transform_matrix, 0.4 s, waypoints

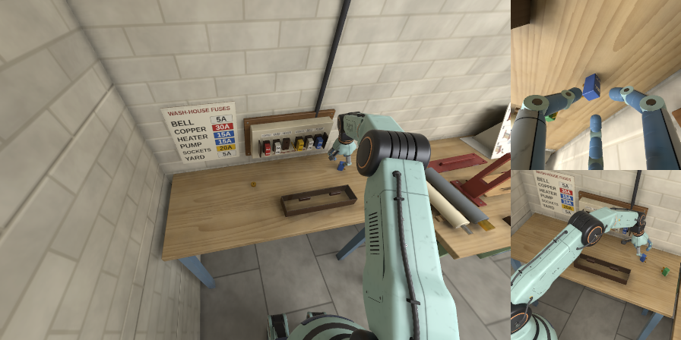R 670 -245 902, 17 -28 -95, 98 17 12, 45, tips 0 -31 146, 26 15 146, -27 15 147. Base. Head -3 48. Camera 50 207 1535, 67 -3 -75, -4 -100 0
matrix: -0.126 0.978 0.168 0.670 0.945 0.170 -0.279 -0.245 -0.301 0.123 -0.946 0.902; gripper: 0.045; thumb: 0.000 -0.031 0.146; index: 0.026 0.015 0.146; middle: -0.027 0.015 0.147
base: 0.000 0.000 0.000
head: -0.044 0.842

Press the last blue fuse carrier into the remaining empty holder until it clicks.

matrix: -0.119 0.979 0.167 0.674 0.946 0.163 -0.281 -0.252 -0.302 0.125 -0.945 0.872; gripper: 0.033; thumb: 0.000 -0.023 0.146; index: 0.019 0.011 0.146; middle: -0.019 0.011 0.147
